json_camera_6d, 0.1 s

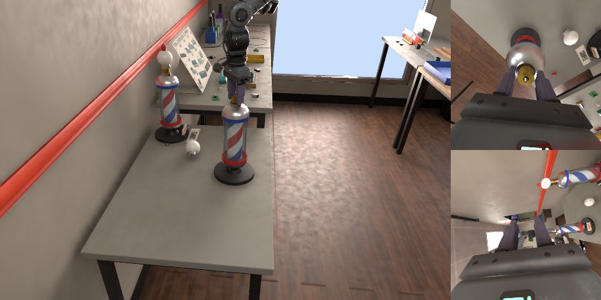R 61 -690 1632, -66 40 -63, -1 84 54, 34. L 38 -190 1195, 0 84 54, -53 -46 71, 42. Base. Camera 822, 0 -84 -54
{"right": {"position": [0.061, -0.690, 1.632], "rotation": [-0.747, -0.359, 0.559, -0.005, 0.845, 0.535], "gripper": 0.034}, "left": {"position": [0.038, -0.190, 1.195], "rotation": [-0.846, 0.290, -0.446, -0.533, -0.461, 0.710], "gripper": 0.042}, "base": [0.000, 0.000, 0.000]}

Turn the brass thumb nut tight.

{"right": {"position": [0.061, -0.690, 1.632], "rotation": [-0.747, -0.359, 0.560, -0.005, 0.845, 0.535], "gripper": 0.034}, "left": {"position": [0.039, -0.190, 1.195], "rotation": [-0.534, 0.456, -0.711, -0.845, -0.291, 0.448], "gripper": 0.042}, "base": [0.000, 0.000, 0.000]}
